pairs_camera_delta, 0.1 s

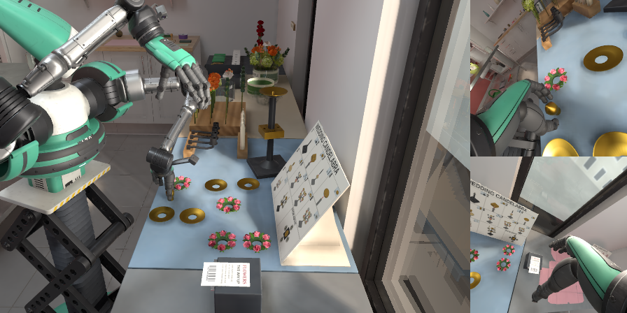R -120 -133 842, -1 89 46, 94 17 -29, 96, tips 15 -12 123, 21 106 124, 4 106 125, -13 107 122, -28 104 102. L -227 122 1293, 0 87 49, 17 49 -86, 42, tips 14 -18 125, 24 -76 125, 6 -76 125, -10 -40 66, -22 -39 60. Base. Camera 743, 1 -89 -46

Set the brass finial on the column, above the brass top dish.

R: position x=+0 y=+0 z=+1 | L: position x=+0 y=+0 z=+0 grip=-3 thumb thumb_x=+1 thumb_y=-4 thumb_z=+0 index index_x=+0 index_y=+2 index_z=+0 middle middle_x=+0 middle_y=+2 middle_z=+0 ring ring_x=+0 ring_y=+0 ring_z=+0 little little_x=+0 little_y=+0 little_z=+0 | base forward=+0 left=+0 turn_left=+0.0
